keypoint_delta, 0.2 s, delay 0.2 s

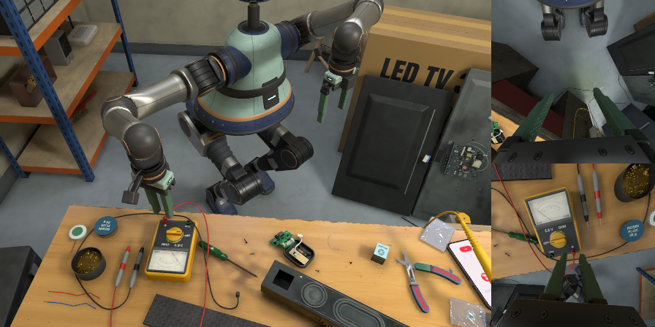R -193 709 499, 1 100 0, -92 1 39, 24. L 245 668 814, 0 100 0, 76 0 65, 80. Camera 1521, 0 74 68, 100 0 0

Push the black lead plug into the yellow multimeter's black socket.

R506488493505498485517502505
